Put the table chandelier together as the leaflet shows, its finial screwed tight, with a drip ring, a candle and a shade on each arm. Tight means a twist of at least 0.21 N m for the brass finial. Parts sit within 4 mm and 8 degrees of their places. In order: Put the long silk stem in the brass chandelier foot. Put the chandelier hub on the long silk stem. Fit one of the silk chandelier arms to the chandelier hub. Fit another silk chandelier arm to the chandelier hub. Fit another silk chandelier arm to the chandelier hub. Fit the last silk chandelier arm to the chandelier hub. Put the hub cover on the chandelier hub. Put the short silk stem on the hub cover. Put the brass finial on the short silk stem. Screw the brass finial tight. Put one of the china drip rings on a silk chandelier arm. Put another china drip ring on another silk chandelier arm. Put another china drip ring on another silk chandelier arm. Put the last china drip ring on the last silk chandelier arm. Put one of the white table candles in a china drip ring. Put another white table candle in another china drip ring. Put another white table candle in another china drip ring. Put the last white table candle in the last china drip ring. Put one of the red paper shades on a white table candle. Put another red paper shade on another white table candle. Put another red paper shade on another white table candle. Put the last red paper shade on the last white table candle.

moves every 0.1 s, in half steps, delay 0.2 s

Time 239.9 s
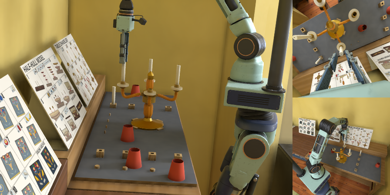C515 R479572699499600500485500401039e563477698

R480526596500498500500
R480542598
R482550595500498500500
R483556592502496499500
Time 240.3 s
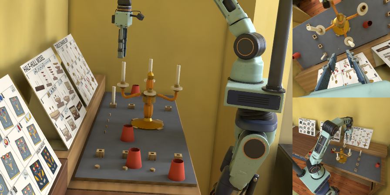C515 R474576720500600499486499401039e559484707

R483560592
R481564586501498502500e475558549
R483566585501498502500
R483572582501498502500
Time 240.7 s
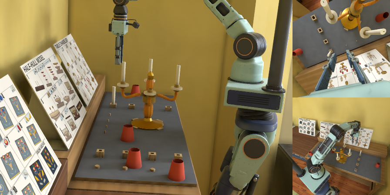C515 R470587737501600499487499401039e551496717

R484576575501498502500
R487576561501498502500
R490572547504498502500
R492556529
